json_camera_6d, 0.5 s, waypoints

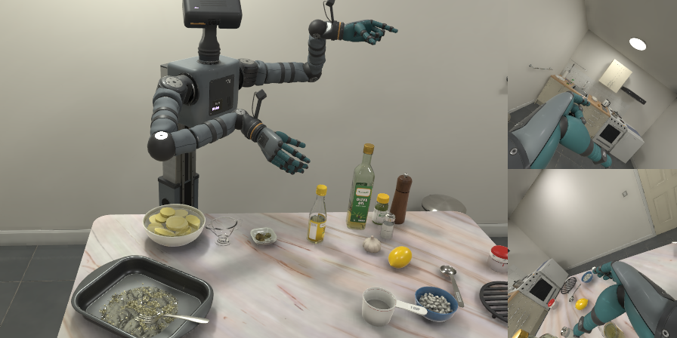R 141 -45 1429, 92 36 17, -1 45 -89, 96, tips 15 -12 123, 21 106 124, 4 106 125, -13 107 122, -28 104 102. L 425 -435 1637, 67 51 -54, -74 45 -49, 72, tips 15 12 123, 15 -105 124, 6 -44 74, -10 -40 66, -21 -39 60. Camera 889, 6 -89 -45
{"right": {"position": [0.141, -0.045, 1.429], "rotation": [0.395, -0.821, -0.413, -0.007, 0.446, -0.895], "gripper": 0.096, "thumb": [0.015, -0.012, 0.123], "index": [0.021, 0.106, 0.124], "middle": [0.004, 0.106, 0.125], "ring": [-0.013, 0.107, 0.122], "little": [-0.028, 0.104, 0.102]}, "left": {"position": [0.425, -0.435, 1.637], "rotation": [0.008, -0.730, -0.684, -0.741, 0.455, -0.494], "gripper": 0.072, "thumb": [0.015, 0.012, 0.123], "index": [0.015, -0.105, 0.124], "middle": [0.006, -0.044, 0.074], "ring": [-0.010, -0.040, 0.066], "little": [-0.021, -0.039, 0.060]}}

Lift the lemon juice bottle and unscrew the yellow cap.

{"right": {"position": [0.146, -0.019, 1.441], "rotation": [0.395, -0.821, -0.413, -0.007, 0.446, -0.895], "gripper": 0.096, "thumb": [0.015, -0.012, 0.123], "index": [0.021, 0.106, 0.124], "middle": [0.004, 0.106, 0.125], "ring": [-0.013, 0.107, 0.122], "little": [-0.028, 0.104, 0.102]}, "left": {"position": [0.386, -0.402, 1.609], "rotation": [-0.288, -0.588, -0.756, -0.809, 0.571, -0.136], "gripper": 0.046, "thumb": [0.015, -0.005, 0.124], "index": [0.015, -0.082, 0.126], "middle": [0.006, -0.044, 0.074], "ring": [-0.010, -0.040, 0.066], "little": [-0.021, -0.039, 0.060]}}
